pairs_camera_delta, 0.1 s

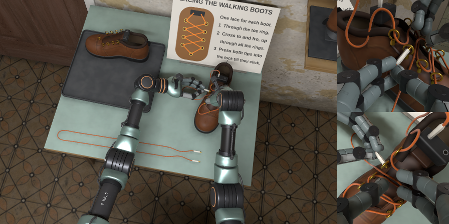R 184 -69 1367, -8 -14 99, 87 -49 0, 8, tips 0 -13 145, 12 12 146, -12 12 146. L 130 -91 1419, 95 7 31, 8 90 -43, 0, tips 0 6 146, 12 -4 148, -12 0 147. Base. Camera 2144, 1 -36 -93

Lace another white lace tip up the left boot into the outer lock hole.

R: position x=-1 y=-1 z=+5 grip=+1 thumb thumb_x=+0 thumb_y=+0 thumb_z=+0 index index_x=+0 index_y=+0 index_z=+0 middle middle_x=+0 middle_y=-1 middle_z=+0 | L: position x=+8 y=+3 z=-6 rotation rx=-0.2 ry=+0.1 rz=+0.1 thumb thumb_x=+0 thumb_y=-5 thumb_z=-2 index index_x=+0 index_y=+6 index_z=-2 middle middle_x=+0 middle_y=+3 middle_z=-1
